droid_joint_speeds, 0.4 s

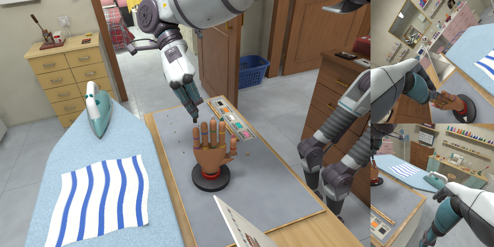R joints 77 76 -44 113 -93 63 -156, 662 -364 267, -6 25 -97, 97 24 0, 119, tips 21 -14 152, 30 130 154, 6 130 154. L joints 136 16 -128 76 99 -112 130, 771 189 254, -29 17 -94, -3 -98 -17, 0, tips 21 -48 153, 26 -64 155, 9 -55 79. Torso joints 477. Camera 872 661 573, -13 -79 -60, -97 22 -10

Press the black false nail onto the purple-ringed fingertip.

[0.00, 0.00, 0.00, 0.00, 0.01, -0.01, -0.01, 0.00, 0.000, 0.000, 0.000, 0.000, 0.000, 0.000, 0.000, 0.000, 0.000, -0.04, 0.03, 0.01, 0.02, -0.01, 0.04, 0.06, 1.00, 0.004, -0.002, -0.001, 0.000, 0.000, 0.000, 0.000, -0.002, -0.002, 0.000]
